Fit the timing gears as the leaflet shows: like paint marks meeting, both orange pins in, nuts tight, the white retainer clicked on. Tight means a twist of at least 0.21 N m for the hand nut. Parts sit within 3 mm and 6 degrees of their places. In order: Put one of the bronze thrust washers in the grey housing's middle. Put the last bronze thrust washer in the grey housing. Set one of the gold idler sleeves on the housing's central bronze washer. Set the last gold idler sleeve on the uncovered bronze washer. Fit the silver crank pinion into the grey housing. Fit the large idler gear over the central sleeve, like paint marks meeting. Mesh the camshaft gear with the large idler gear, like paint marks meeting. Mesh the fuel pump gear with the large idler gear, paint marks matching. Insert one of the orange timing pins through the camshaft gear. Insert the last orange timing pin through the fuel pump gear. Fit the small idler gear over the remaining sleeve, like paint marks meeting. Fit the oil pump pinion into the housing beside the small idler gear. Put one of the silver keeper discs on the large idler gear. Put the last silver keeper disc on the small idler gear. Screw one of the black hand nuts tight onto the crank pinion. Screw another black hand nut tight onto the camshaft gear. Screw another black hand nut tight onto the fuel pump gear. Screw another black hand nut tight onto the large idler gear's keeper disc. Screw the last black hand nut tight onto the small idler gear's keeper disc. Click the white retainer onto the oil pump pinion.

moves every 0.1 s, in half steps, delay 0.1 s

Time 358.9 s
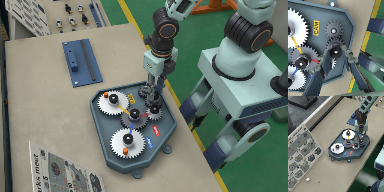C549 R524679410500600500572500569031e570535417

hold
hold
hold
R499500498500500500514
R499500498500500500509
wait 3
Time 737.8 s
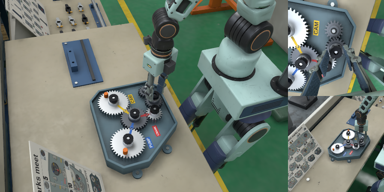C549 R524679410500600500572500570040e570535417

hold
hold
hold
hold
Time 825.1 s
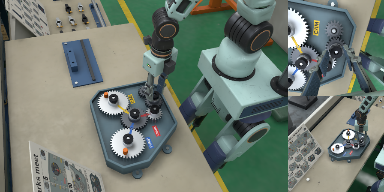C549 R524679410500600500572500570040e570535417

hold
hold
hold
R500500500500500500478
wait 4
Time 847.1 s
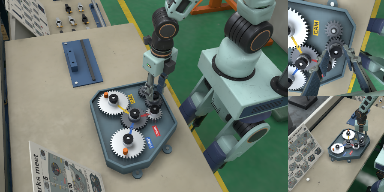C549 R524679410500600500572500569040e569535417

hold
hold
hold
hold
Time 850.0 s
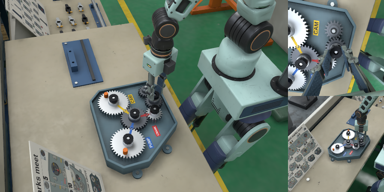C549 R524679410500600500572500569031e569535417

R500500500500500500509
hold
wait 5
R500500500500500500478
hold
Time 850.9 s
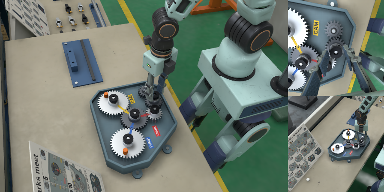C549 R524679410500600500572500569040e569535417

hold
hold
hold
hold
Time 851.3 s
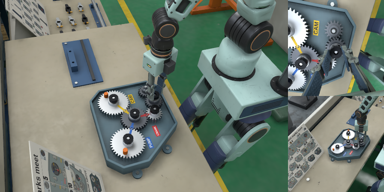C549 R524679410500600500572500569032e569535417

hold
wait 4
R500500500500500500515
R500500500500500500509
hold
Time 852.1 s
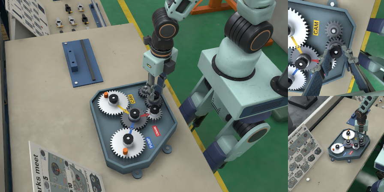C549 R524679410500600500572500569032e569535417

hold
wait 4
R500500500500500500478
hold
hold
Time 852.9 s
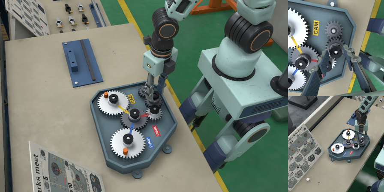C549 R524679410500600500572500569040e569535417

hold
hold
hold
hold
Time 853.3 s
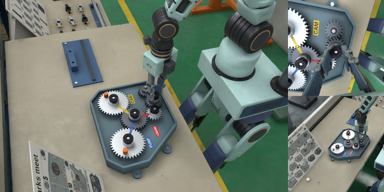C549 R524679410500600500572500569031e569535417

hold
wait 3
R500500500500500500515
R500500500500500500509
hold
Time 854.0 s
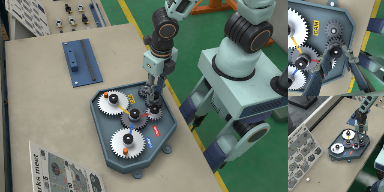C549 R524679410500600500572500569037e569535417

hold
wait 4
R500500500500500500478
hold
hold
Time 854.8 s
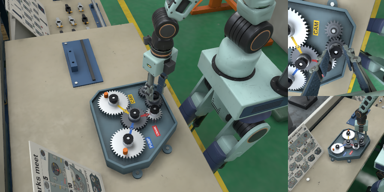C549 R524679410500600500572500569036e569535417

hold
hold
hold
hold
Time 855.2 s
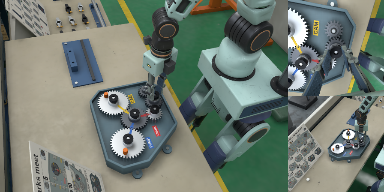C549 R524679410500600500572500569031e569535417

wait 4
R500498500501500502515
R500498500501500502509
R500500500
hold
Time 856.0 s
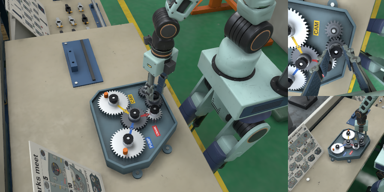C549 R524679410499600501572500569041e570534417

hold
hold
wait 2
R500500500500500500478
hold
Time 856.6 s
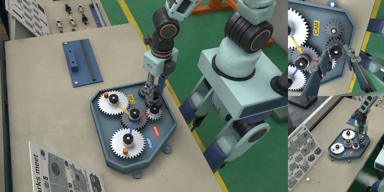C549 R524679410499600501572500569040e570535417

hold
hold
hold
hold
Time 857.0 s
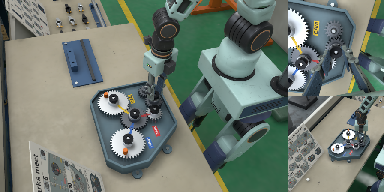C549 R524679410499600501572500569032e570535417

hold
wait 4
R500500500500500500515
R500500500500500500509
hold
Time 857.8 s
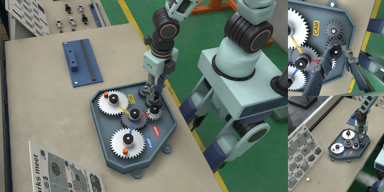C549 R524679410499600501572500569031e570535417

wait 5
R500500500500500500478
hold
hold
hold
hold
